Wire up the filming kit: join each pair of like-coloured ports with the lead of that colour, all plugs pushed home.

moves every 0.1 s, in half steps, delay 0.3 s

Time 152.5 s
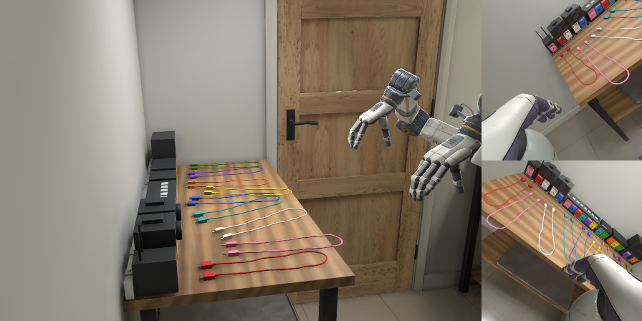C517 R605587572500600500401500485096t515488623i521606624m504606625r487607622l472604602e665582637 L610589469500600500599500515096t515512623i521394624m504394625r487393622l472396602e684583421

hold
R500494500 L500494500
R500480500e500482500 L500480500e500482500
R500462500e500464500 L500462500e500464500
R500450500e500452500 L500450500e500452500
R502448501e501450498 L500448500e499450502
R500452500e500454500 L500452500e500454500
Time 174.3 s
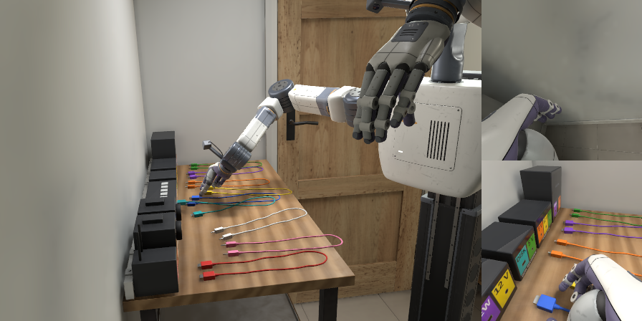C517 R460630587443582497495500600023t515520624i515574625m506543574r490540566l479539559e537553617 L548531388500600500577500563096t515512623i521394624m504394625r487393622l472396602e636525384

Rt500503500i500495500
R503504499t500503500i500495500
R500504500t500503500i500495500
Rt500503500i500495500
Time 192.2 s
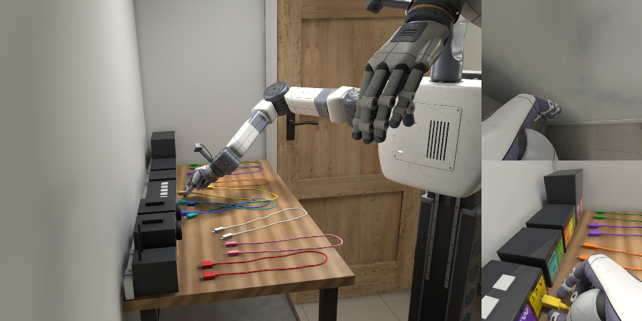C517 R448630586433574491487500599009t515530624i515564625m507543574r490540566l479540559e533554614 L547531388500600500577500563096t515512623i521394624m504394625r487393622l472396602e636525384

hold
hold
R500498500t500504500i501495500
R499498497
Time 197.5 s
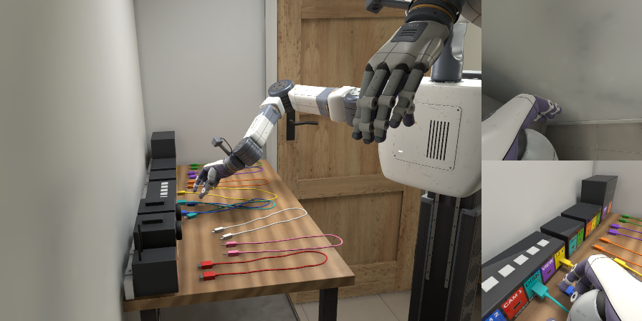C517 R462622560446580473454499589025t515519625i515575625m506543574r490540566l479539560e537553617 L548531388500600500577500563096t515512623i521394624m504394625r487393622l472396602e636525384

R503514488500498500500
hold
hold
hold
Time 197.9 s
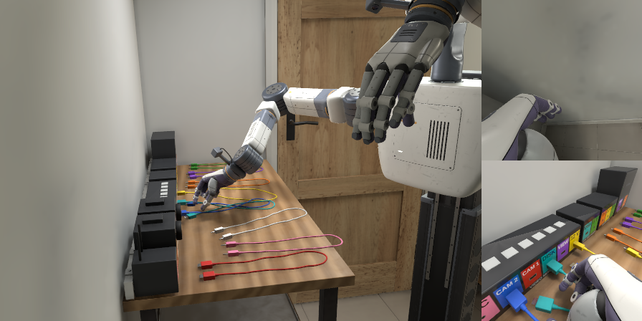C517 R462628552451582470448500585025t515519625i515575625m506543574r490540566l479539560e531555612 L547531388500600500577500563096t515512623i521394624m504394625r487393622l472396602e636525384

hold
R479516499500494500500t500505500i500496500
R465532500500488500500
R469538500500490500500t500505500i500496500
R485530498t501505500i500496500
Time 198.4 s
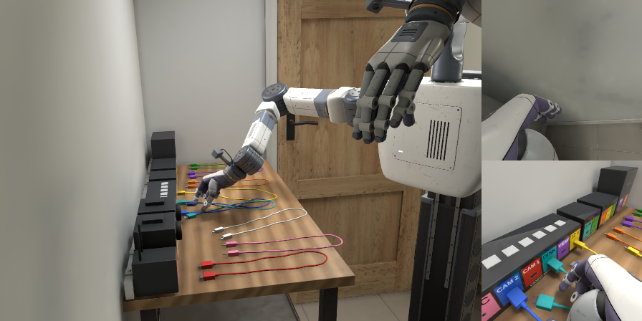C517 R463629552451582470448500585025t515519625i515575625m506543574r490540566l479539560e531555612 L548531388500600500577500563096t515512623i521394624m504394625r487393622l472396602e636525384

R497518498t501505500i500496500
R500510500t500505500i500496500
Rt499505500i500496500
R497508501t498506499i499496500
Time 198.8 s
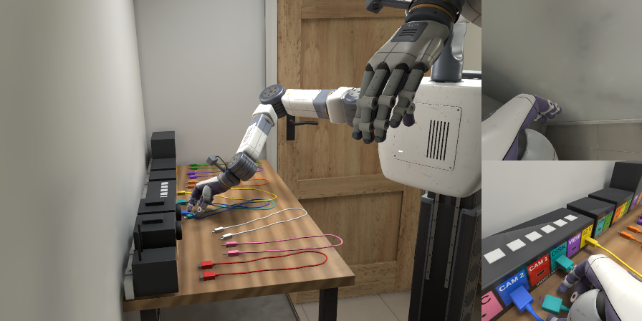C517 R457635552453582467443500582018t515523625i515571625m506543574r490540566l479539560e529556610 L547531388500600500577500563096t515512623i521394624m504394625r487393622l472396602e636525384

Rt498506499i499496500
Rt498504499i500496500
Rt498501499i501495500
Rt498501500i501495500
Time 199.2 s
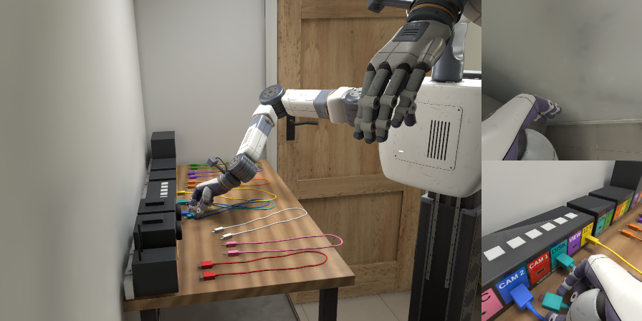C517 R458635552453582467443500582013t517527625i515566625m506543574r490540566l479539560e529557610 L548531387500600500577500563096t515512623i521394624m504394625r487393622l472396602e636525384

Ri500495500
Rt498502500i500499500
Rt499514496i502488496m500500499r500500499l500500499
R506502501t500526492i504477491m500500497r500500497l501500497
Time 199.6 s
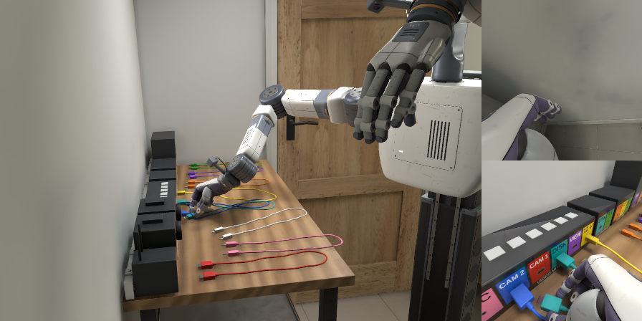C517 R457635552453582467443500582011t517527625i516561626m506543574r490540566l479539560e529557610 L548531387500600500577500563096t515512623i521394624m504394625r487393622l472396602e636525384

R517496503t501532488i505471487
R525482508m500500497r500500497
R529460510502506501500t501531488i506472486m500500497r500500497l501500497
R523442521500510500500m500500497
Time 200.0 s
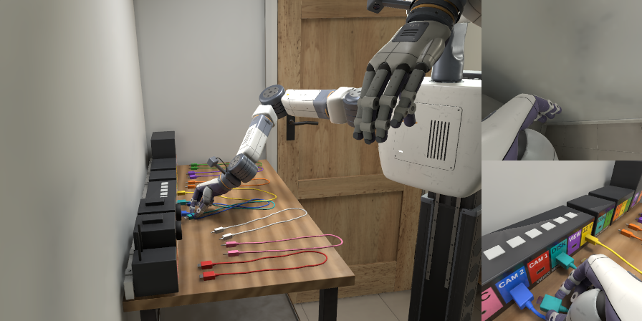C517 R458635552453582467443500582007t518529624i516559625m506543572r490540564l479539558e529557610 L548531387500600500577500563096t515512623i521394624m504394625r487393622l472396602e636525384

R509436538500516500500m500500497r500500497
R496448565500520500500m500500497r500501497l500500498
R487470588500524500500
R484492600500526500500m500500497r500501498l500501498e537490527
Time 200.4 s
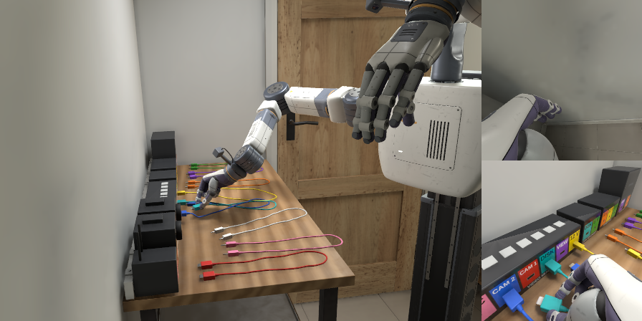C517 R463627555452582470447500585007t516529625i516558625m506544569r490540561l479539555e533554614 L548531388500600500577500563096t515512623i521394624m504394625r487393622l472396602e636525384

R484500605500528500500e533496522
R484502605500528500500
R484502605500526500500m500501498r499501499l500501499
R481504598502524501500
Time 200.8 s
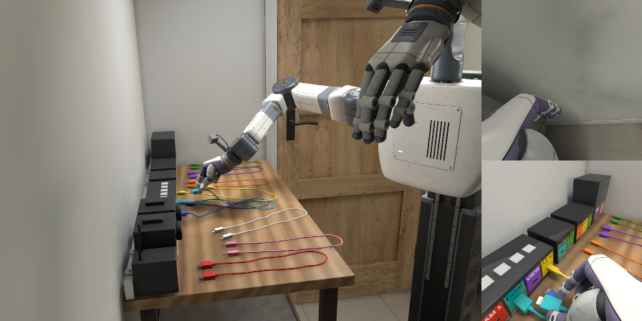C517 R460622576447582480465500594007t516529625i516558625m506544565r490541558l479540552e543551621 L548531388500600500577500563096t515512623i521394624m504394625r487393622l472396602e636525384

R475510588502520501500
R470520569500514500500r500501499l500501499
R465528542500508500500
R467528520
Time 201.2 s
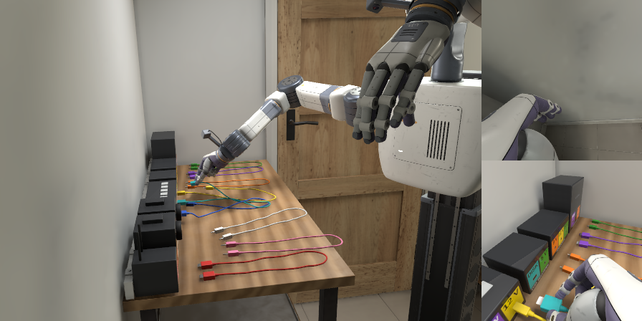C517 R457622594444582488479500598008t516529625i516558625m506545563r490541557l478541552e546549623 L548531388500600500577500563096t515512623i521394624m504394625r487393622l472396602e636525384

R474524508
R485514502
hold
hold
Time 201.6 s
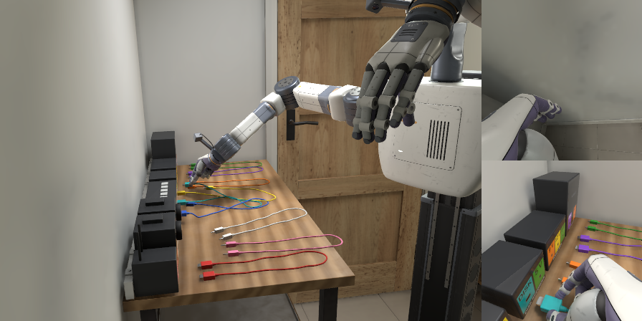C517 R450627602443582491484500599008t516529625i516558625m506545563r490542556l478542551e543550621 L547531388500600500577500563096t515512623i521394624m504394625r487393622l472396602e636525384

hold
R493500500499502502500
R485502498
R485502498497502501500
R489500498
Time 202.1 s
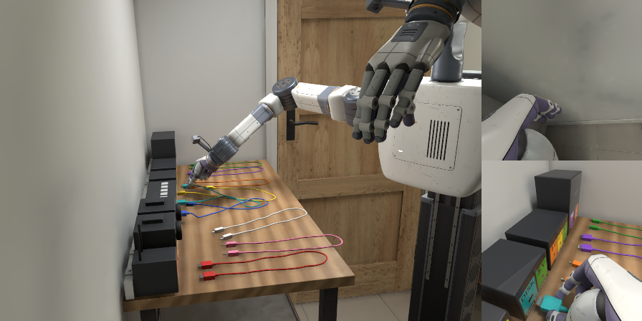C517 R449629602443582491484500599008t516529625i516558625m506545563r490542556l478542551e541551620 L548531388500600500577500563096t515512623i521394624m504394625r487393622l472396602e636525384

R494498499
R497498498
R498502499
R497504501
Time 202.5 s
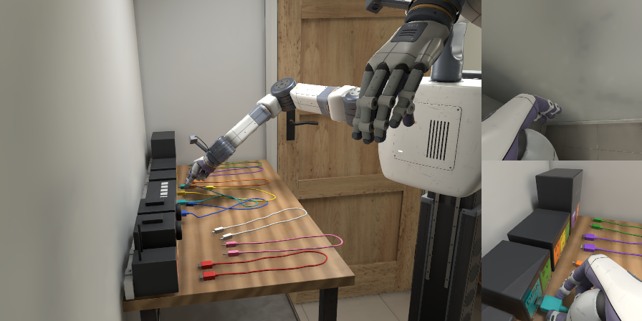C517 R446629602443581491486501599008t516529625i516558625m506545563r490542556l478542551e540551619 L547531388500600500577500563096t515512623i521394624m504394625r487393622l472396602e636525384

R496502500
R496498500
R494500499
R492502498
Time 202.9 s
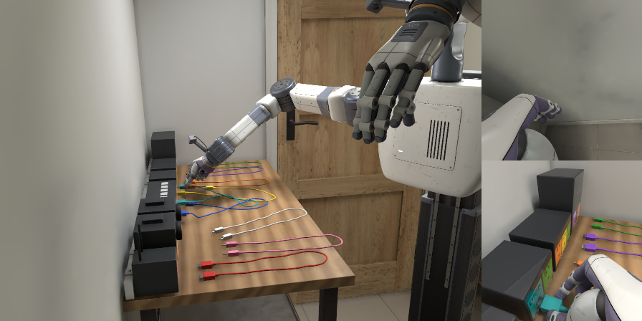C517 R446629602443581491486501599008t516529625i516558625m506545563r490542556l478542551e539552618 L548531388500600500577500563096t515512623i521394624m504394625r487393622l472396602e636525384

hold
hold
hold
R493502496
